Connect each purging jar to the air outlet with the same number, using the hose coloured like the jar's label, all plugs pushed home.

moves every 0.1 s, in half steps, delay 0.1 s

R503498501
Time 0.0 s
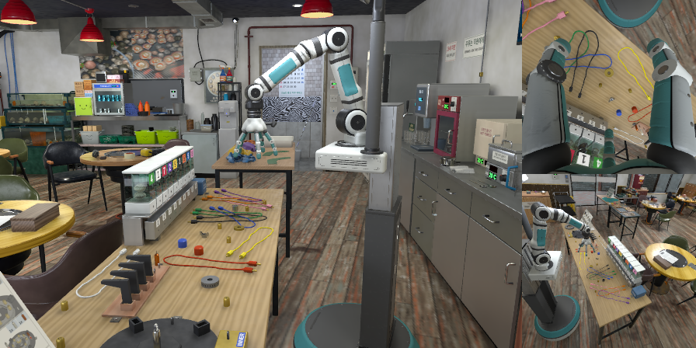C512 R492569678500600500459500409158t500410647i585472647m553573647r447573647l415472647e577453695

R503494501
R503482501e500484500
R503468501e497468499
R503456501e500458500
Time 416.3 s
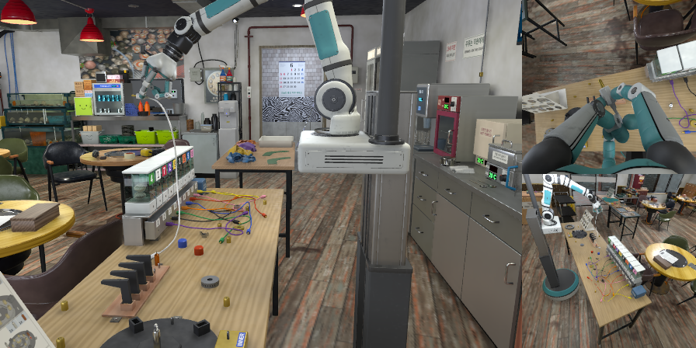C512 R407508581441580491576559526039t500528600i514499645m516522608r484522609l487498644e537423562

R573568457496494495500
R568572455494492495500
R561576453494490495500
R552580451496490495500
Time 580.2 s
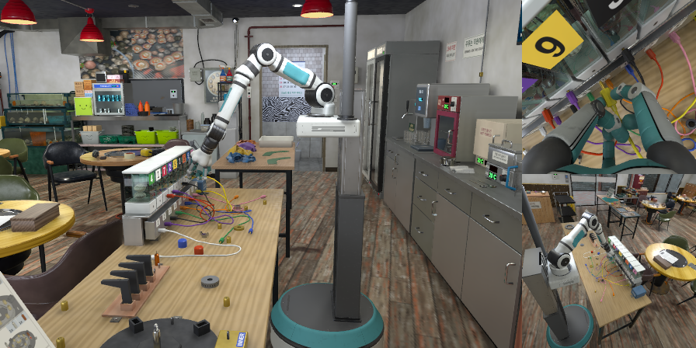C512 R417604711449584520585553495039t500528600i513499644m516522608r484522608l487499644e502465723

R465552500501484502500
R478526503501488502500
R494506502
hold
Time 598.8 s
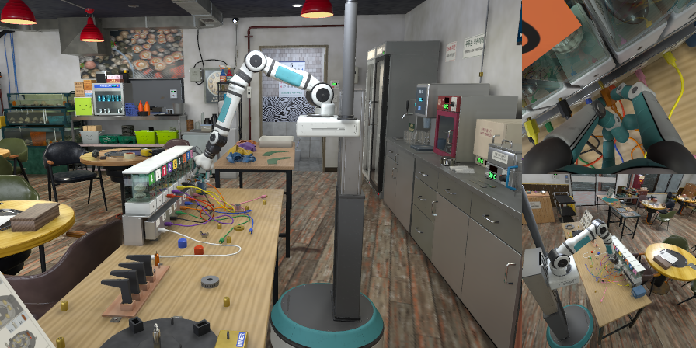C512 R414614749447583516584554502039t500528600i513499643m516522608r484522608l486499644e493471745

R492498502
R495498504
R495498504499498502500
R497496503501498510500
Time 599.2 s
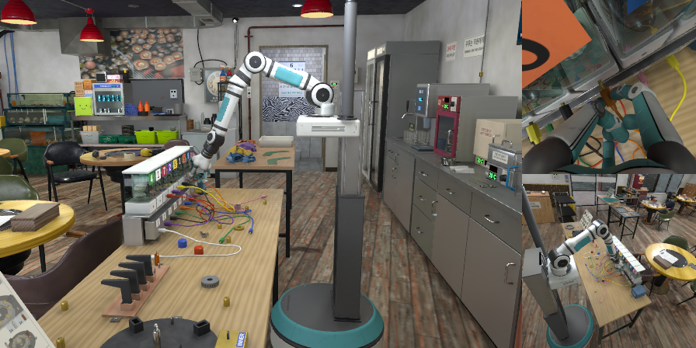C512 R411614749448584515585553502039t500528600i513499643m516522608r484522608l486499644e492472746

R499494502501498516500
R496496501500498513500
R494496502
R494496502
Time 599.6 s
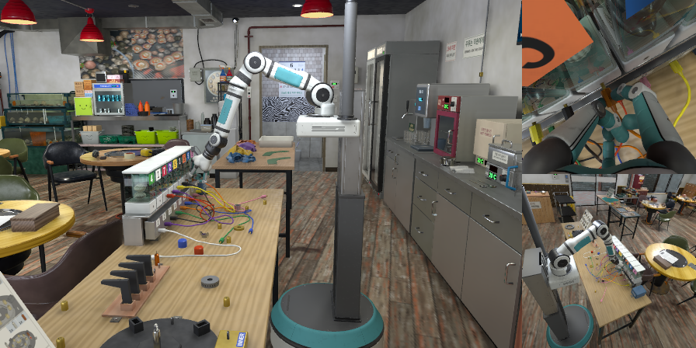C512 R410614750441579514580560503039t500528600i513501643m516522608r484522608l487500643e492473746

R494496502501500502500
R494496502
hold
hold
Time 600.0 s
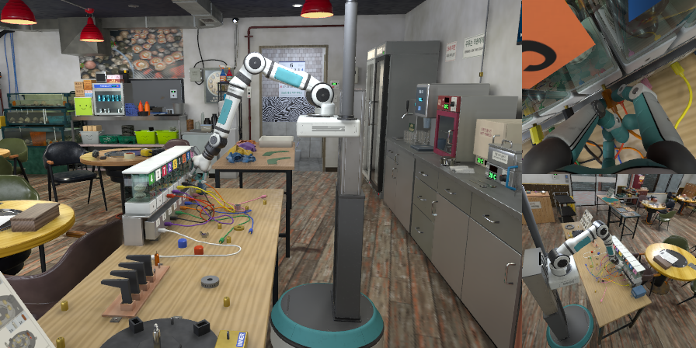C512 R409614749440579515580560504039t500528600i513502642m516522608r484522608l487501643e492473746

R495496504
R490496503
R489494503
R489494503
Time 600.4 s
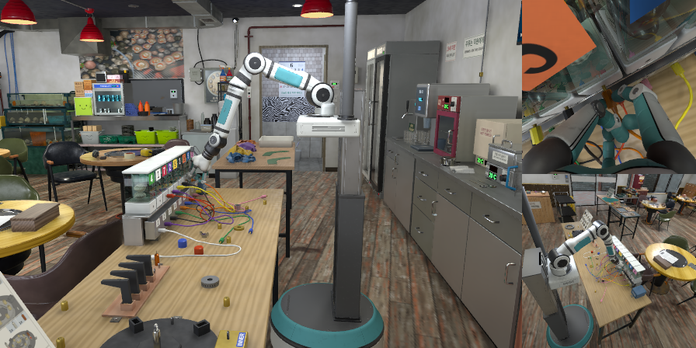C512 R409614750440579515580560504039t500528600i513503642m516522608r484522608l486502643e492473746

R490496503
R490496503
R490496503
hold
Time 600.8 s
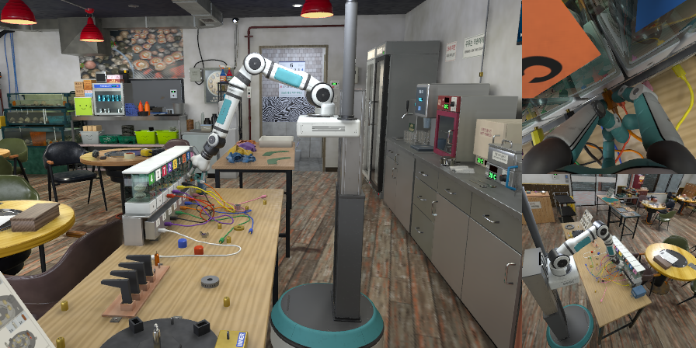C512 R408613750440579515580560504039t500528600i513503642m516522608r484522608l486503643e492473746

hold
Ri503497499l497497499
Ri508495500l492495500
Ri507493500l493493500
Ri508494499l492494499
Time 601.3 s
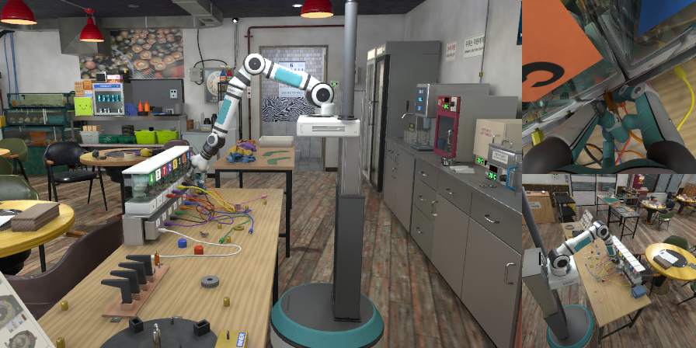C512 R406613750440579515580560504039t500528600i515502641m516522608r484522608l484502642e491474746

Ri505495503l495495502
Ri501497504l499497504
R502496501i496499503l504499502
Ri496499502l504499502
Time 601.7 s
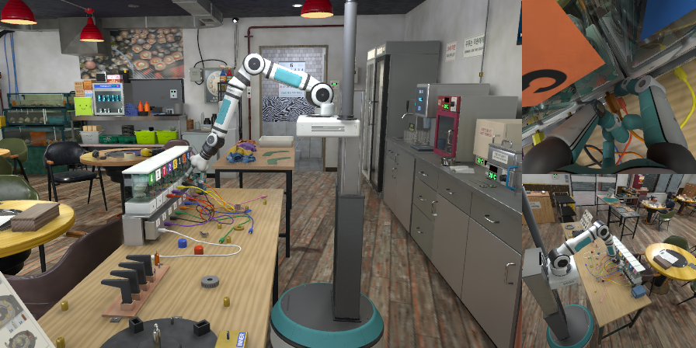C512 R406613750440579515580560504039t500528600i522495644m516522608r484522608l477495645e491474746

Ri498499502l502499502
hold
Ri501497503l500499502
Ri502496504l500498502
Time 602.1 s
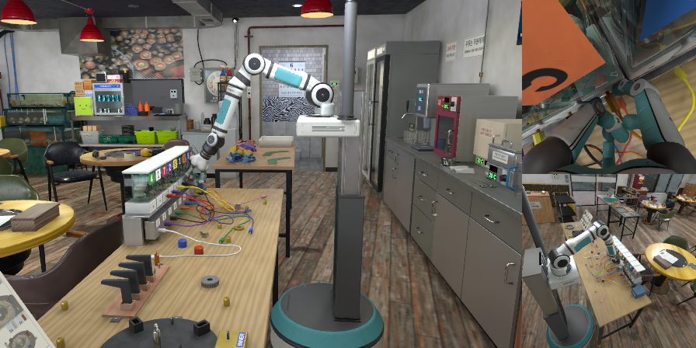C512 R406613750440579515580560504039t500528600i519495646m516522608r484522608l481495646e492473746

R505494503500502500500i503495504
R520468502500510500500i504494503l499497501
R539442503500520500500i504494501l499499500
R559434507498530499500i501499498l500501499
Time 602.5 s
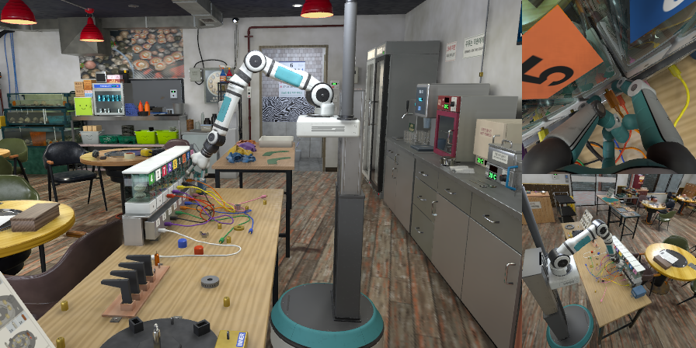C512 R410607750441579519580560497039t500528600i522490649m516522608r484522608l480492648e495467745

R567442513498534499500i498503498
R562460519498536499500i498504498
R556478521498538499500i498503499
R553488524498538499500
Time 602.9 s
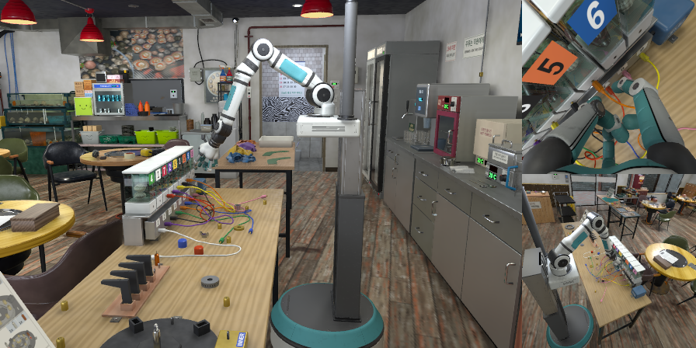C512 R422598753447579530577560477039t500528600i520493647m516522608r484522608l481494647e501458743

R553494524498538499500
R555494523498538499500
R555496523498536499500
R554496526498536499500
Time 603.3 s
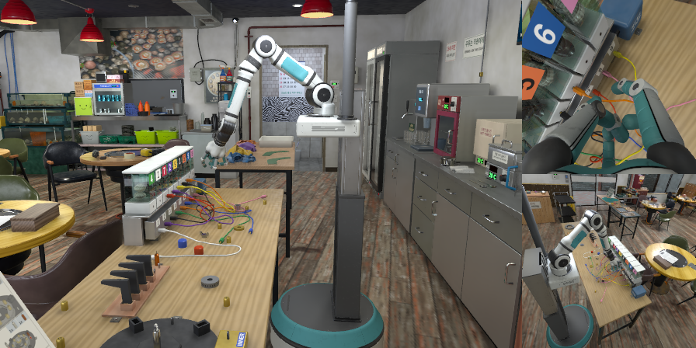C512 R434597758459581542568558455039t500528600i519494647m516522608r484522608l481494647e504455741

R552496526496538501500
R554498526496538501500
R554498526498536499500
R553498524498536499500
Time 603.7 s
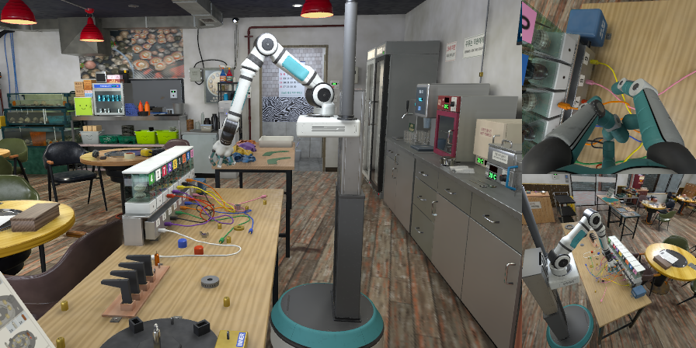C512 R447596764473582550550557435039t500528600i519494647m516522608r484522608l481494647e506452741

R553498524498538501500
R554498526498536501500
R554498526498536501500
R554500526498538501500
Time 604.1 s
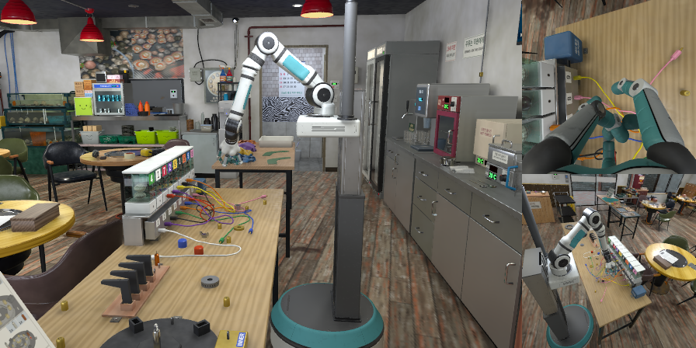C512 R457596769486583554533556424039t500528600i519494647m516522608r484522608l481494647e507451742

R552502526499538502500
R552502526499536502500
R554504526496536501500
R553506524496536501500
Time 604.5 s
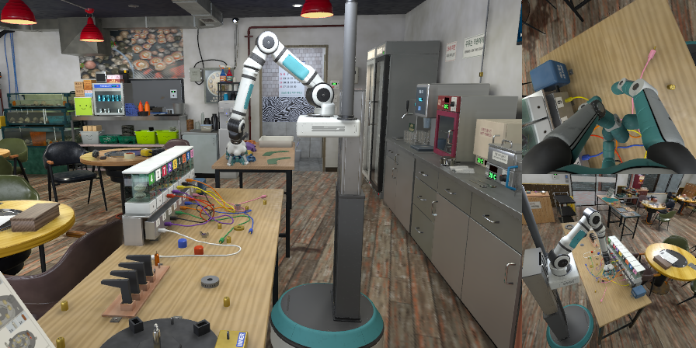C512 R469597774500583555509555417039t500528600i519494647m516522608r484522608l481494647e507450745

R552508526499536502500
R552510526499536502500
R552512526499538502500
R551516524499538502500
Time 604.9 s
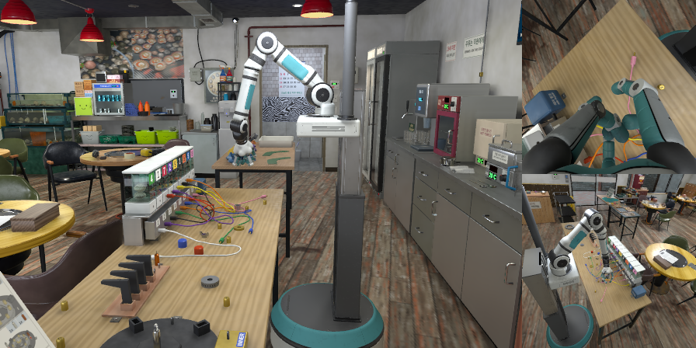C512 R482600780515585551481553418039t500528600i519494647m516522608r484522608l481494647e506450750

R549522523498536501500
R544530522498536501500
R537538520499536502500
R530546516501536504500
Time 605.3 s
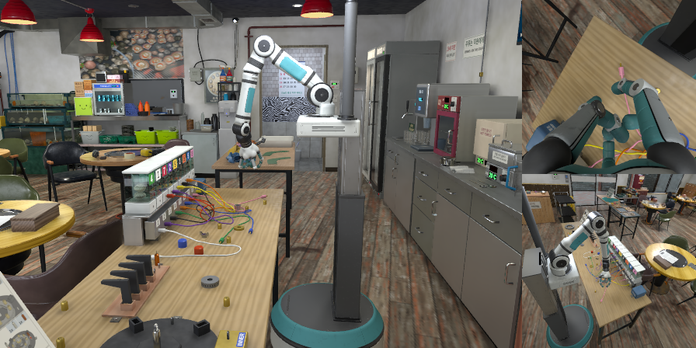C512 R491605783526585545461552424039t500528600i519494647m516522608r484522608l481494647e504453754

R525550513501536502500
R520556511499534502500
R517566509499528502500
R515580508501516502500
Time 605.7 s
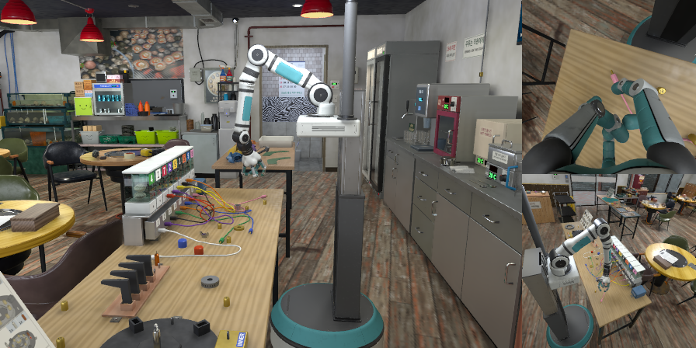C512 R496617786535586537442552437039t500528600i519494647m516522608r484522608l481494647e497463760

R512590507
R507584502
R504568501
R502538501
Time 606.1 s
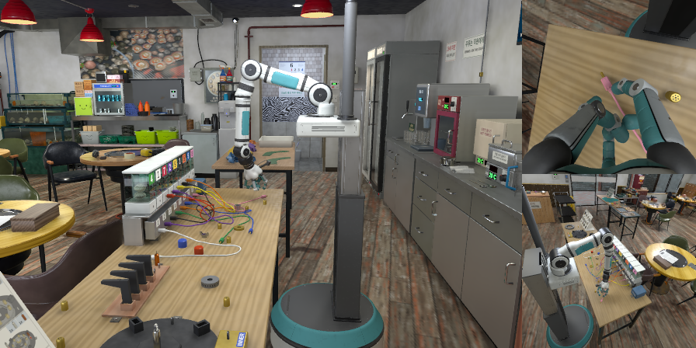C512 R498638787537585536439552440039t500528600i519494647m516522608r484522608l481494647e488483763

hold
hold
hold
R509514522498506501500
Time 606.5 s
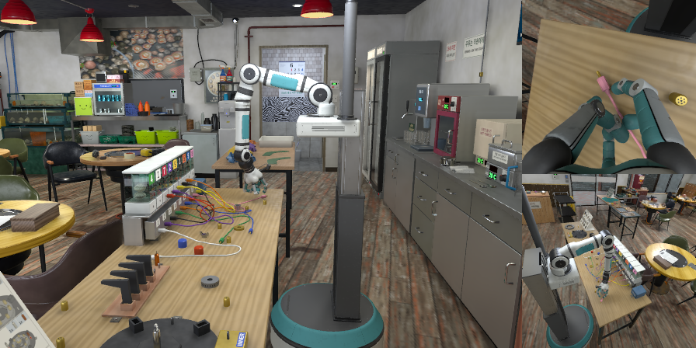C512 R498639787537586536439552440039t500528600i519494647m516522608r484522608l481494647e487484763

R517530541498512501500
R514534533500510500500t500500499
R506528513
R502520499
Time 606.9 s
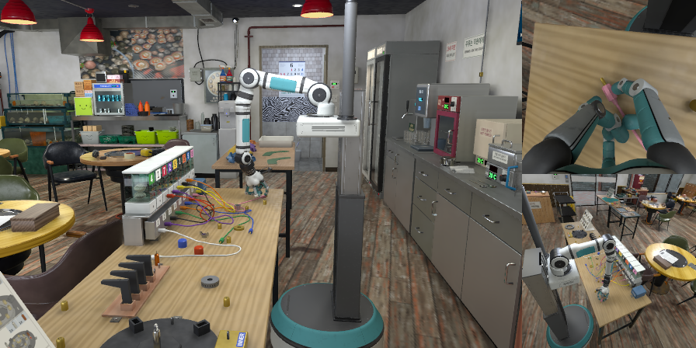C512 R500645792539586533435551444039t500528600i519494647m516522608r484522608l481494647e487489769

R502514499t500500499
hold
hold
Rt500500501
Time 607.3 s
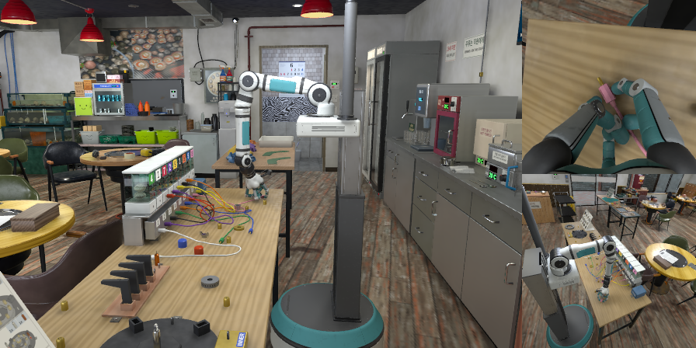C512 R500648792539586534435551444039t500528598i519494647m516522608r484522608l481494647e486493770

R502500499t500500502
Ri497501500l503501500
Ri494502497l506502497
R502498501t500500499i494502497l506502497
Rt500499499i494502497l506502497
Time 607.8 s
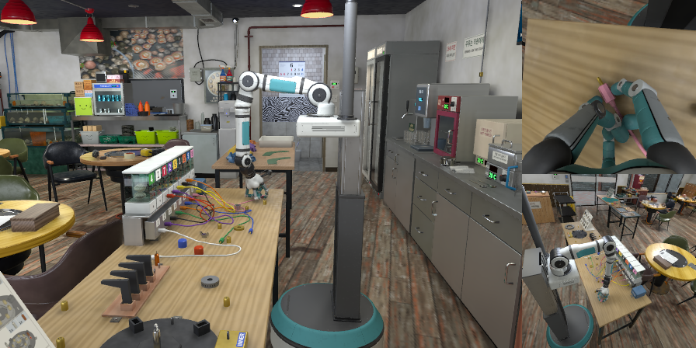C512 R500648792539586534435551444039t500528600i516495646m516522608r484522608l484495646e486493769

Ri494502497l506502497
Rt500500499i494502497l506501497
hold
hold
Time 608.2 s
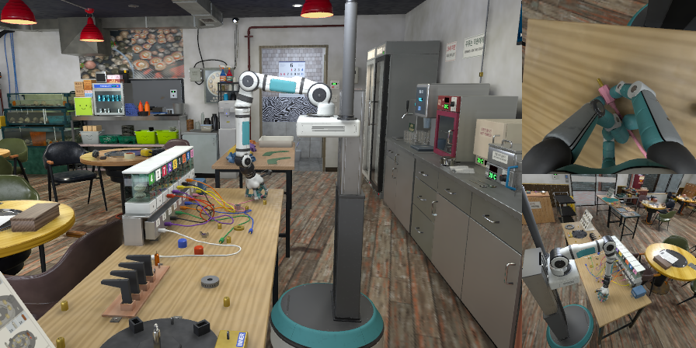C512 R500648792539586534435551444038t500527599i514496644m516522608r484522608l486496645e486493769

Rt500500501i495500497
hold
hold
R502504501
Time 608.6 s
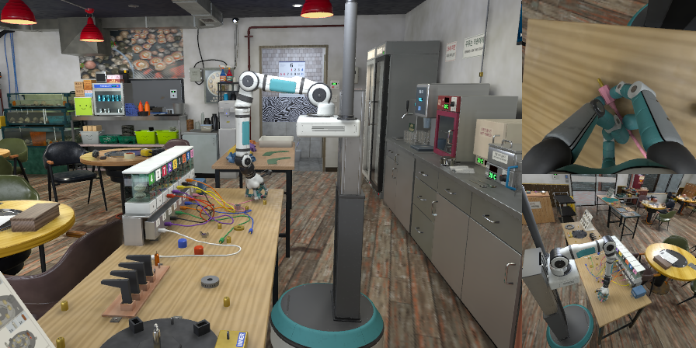C512 R500648792539586534435551444038t500528599i514496644m516522608r484522608l486496644e486493769

R502510501
hold
Rl504502498
R502504501
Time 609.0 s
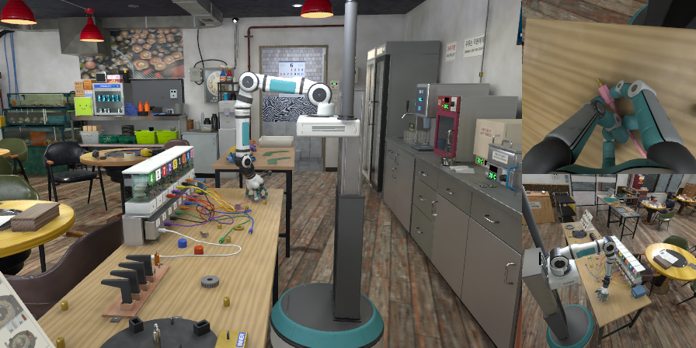C512 R500649792539586534435552444038t500528600i514495644m516522608r484522608l486495644e486494769

hold
Ri491503499l509503499
Ri485505491l515506491
hold
Ri485505490l515506489
Rl515505490
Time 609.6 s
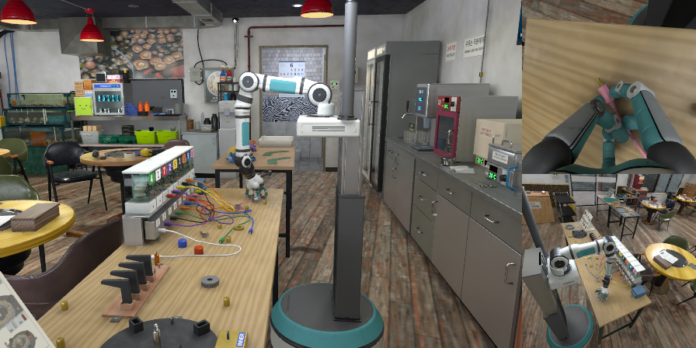C512 R500649792539586534435552444038t500528600i514496644m516522608r484522608l487496644e486494769

hold
hold
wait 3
R502492501
R502482501
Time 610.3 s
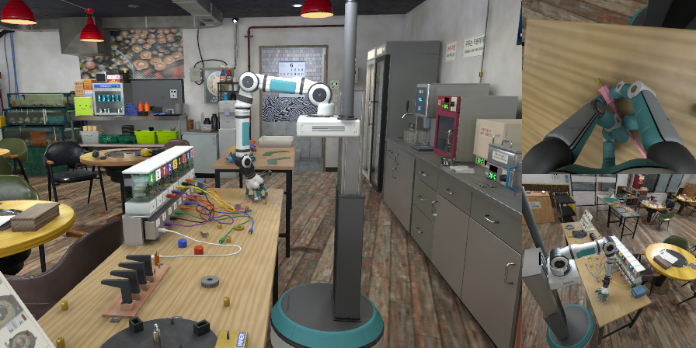C512 R500648792539586534435552444038t500528600i514497644m516522608r484522608l487497644e486494769

R502484501
hold
hold
hold
R497462497
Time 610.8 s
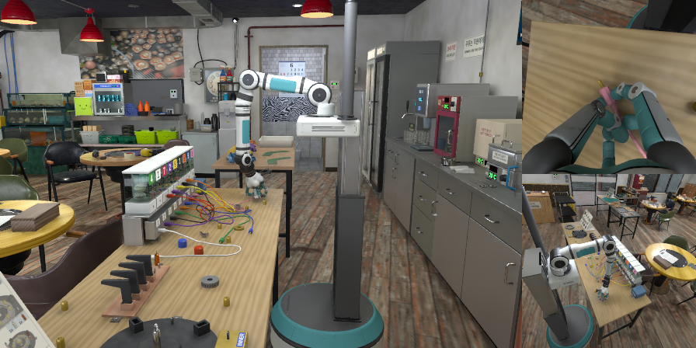C512 R500646792539586534435551444038t500527600i514499644m516522608r484522608l487499644e486491769

R494424494500502500500
R494412494500510500500
R496416495500520500500
R494420495500528500500
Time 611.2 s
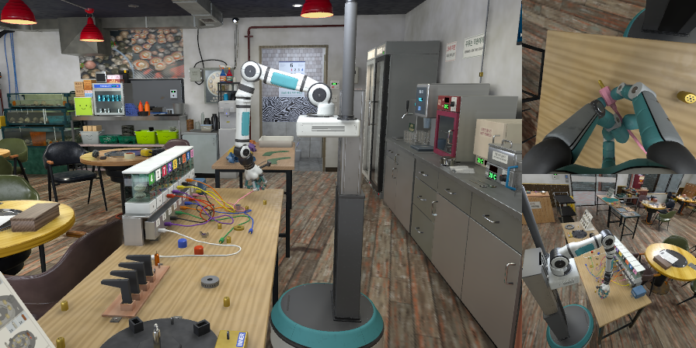C512 R498631791540586532432551447038t500528600i514499644m516522608r484522608l487499644e492475768

R496426493500536500500
R491434484502538499500
R487440472502538499500
R480446460500538500500
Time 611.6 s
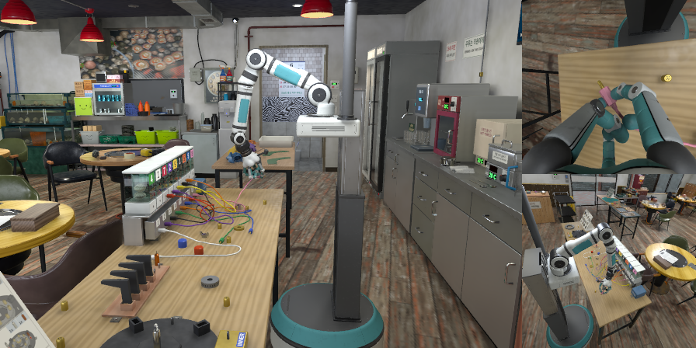C512 R497617788546586523422551464038t500528600i514499644m516522608r484522608l487500644e496466769

R477454453500538500500
R474462449501538498500
R474466447499538498500
R473468445500538500500
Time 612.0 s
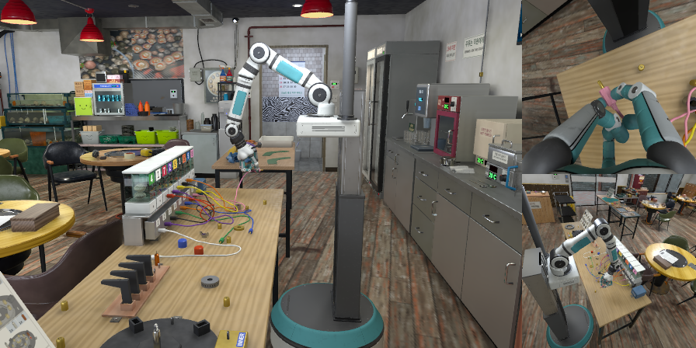C512 R491606776551585508415552492038t500528600i514499644m516522608r484522608l487500644e500459765

R473470445500538500500
R474472443500538500500
R472474444500538500500
R472474444500538500500
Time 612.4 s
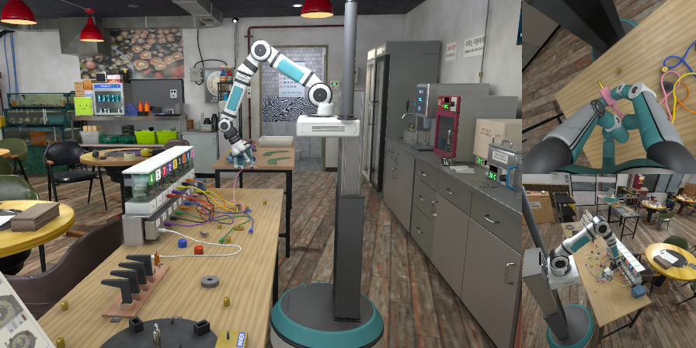C512 R485600764552586495416552514038t500528600i514499644m516522608r484522608l487500644e501457763

R472476444500540500500
R472474444499538498500
R471472446499538498500
R471470446500538500500
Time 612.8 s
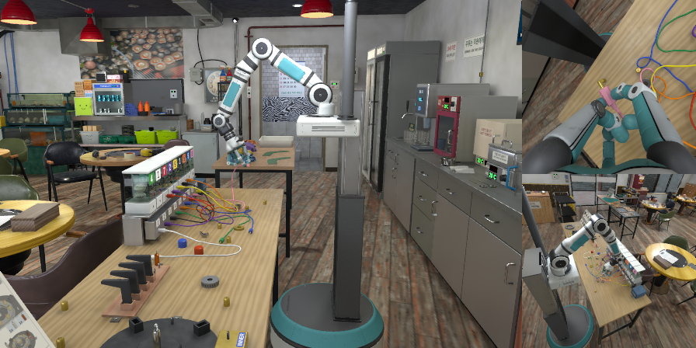C512 R479595751549585481424552538038t500527600i514499644m516522608r484522608l487500644e502455760

R470466449500538500500
R470460455500538500500
R469456461500538500500
R471448473499538498500
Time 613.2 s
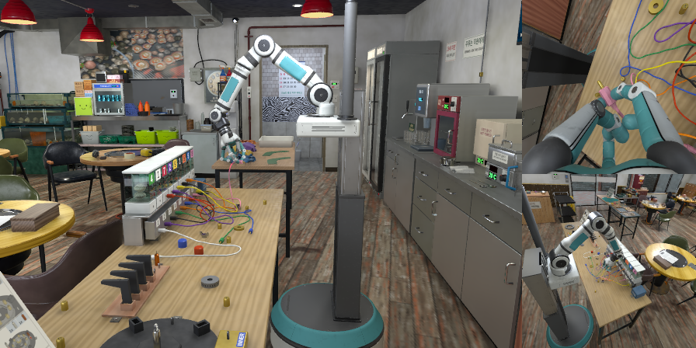C512 R470587738541585467440552561038t500528600i514499644m516522608r484522608l487500644e506450757

R473440487499538498500
R478438511500538500500
R485440532500538500500
R486442544498538499500
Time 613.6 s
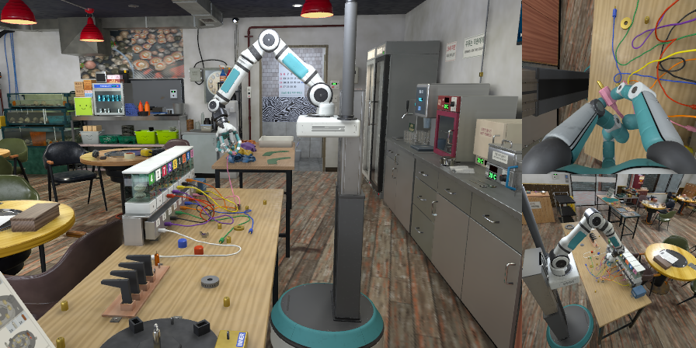C512 R464574736530585457461552576038t500528600i514499644m516522608r484522608l487500644e514443760

R485446548498538499500
R482450549499538498500
R478452551501538498500
R473456550502536499500
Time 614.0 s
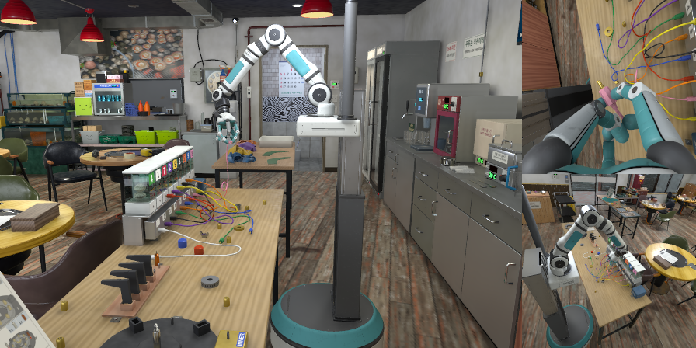C512 R460563746518584449485553583038t500528600i514499644m516522608r484522608l487500644e521438765

R469458549500536500500
R465460548500538500500
R463464549499538498500
R460466548499538498500
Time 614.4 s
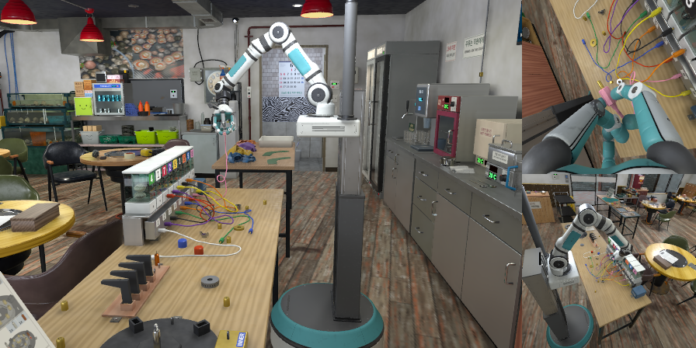C512 R451554757503584447510553584038t500528600i514499644m516522608r484522608l487500644e525436769

R458470548500538500500
R456478547500538500500
R454490549500538500500
R458510548498536501500
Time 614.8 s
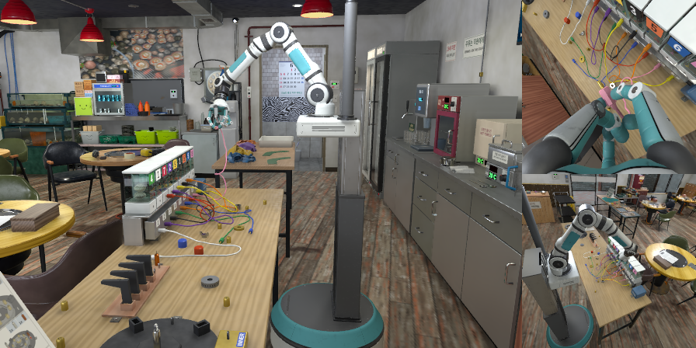C512 R442549766490584447532553579038t500527600i514499644m516522608r484522608l487500644e526436772

R461526545498536501500
R468542539499538498500
R476554532499538498500
R485562526500538500500
